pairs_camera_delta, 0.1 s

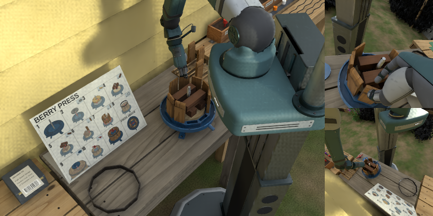R 102 -152 1461, 28 55 78, -2 82 -57, 10, tips 15 29 124, 15 65 125, 6 44 74. Base. Camera 1153, -1 -68 -73

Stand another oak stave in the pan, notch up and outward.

position x=-8 y=-8 z=-9 rotation rx=+7.3 ry=+8.0 rz=+4.1 grip=-1 thumb thumb_x=+0 thumb_y=+0 thumb_z=+0 index index_x=+0 index_y=+0 index_z=+0 middle middle_x=+0 middle_y=+0 middle_z=+0 | base forward=+0 left=+0 turn_left=+0.0
